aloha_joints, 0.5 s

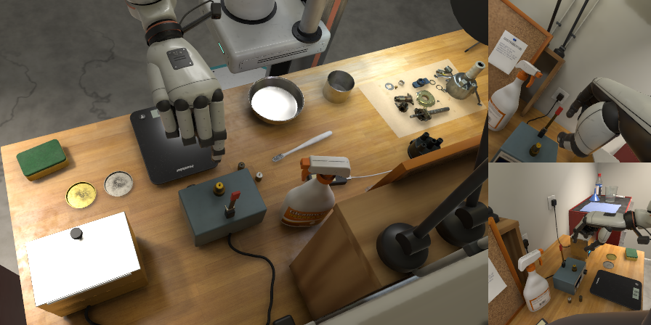R joints -39 8 115 -77 -55 80, 381 531 236, -2 51 -86, -3 86 51, 21, tips 21 36 176, 22 96 178, 9 62 106, -14 57 94, -31 56 84. Torso joints 449. Camera 525 877 854, -27 -41 -87, -92 38 10
[-0.683, 0.134, 2.011, -1.338, -0.965, 1.395, 0.16, 0.021, 0.036, 0.176, 0.022, 0.096, 0.178, 0.009, 0.062, 0.106, -0.014, 0.057, 0.094, -0.031, 0.056, 0.084, 0.449]

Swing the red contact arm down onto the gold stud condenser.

[-0.777, 0.271, 1.997, -0.924, -1.019, 1.092, 0.16, 0.021, 0.036, 0.176, 0.021, 0.096, 0.178, 0.009, 0.063, 0.106, -0.014, 0.058, 0.094, -0.030, 0.056, 0.084, 0.449]
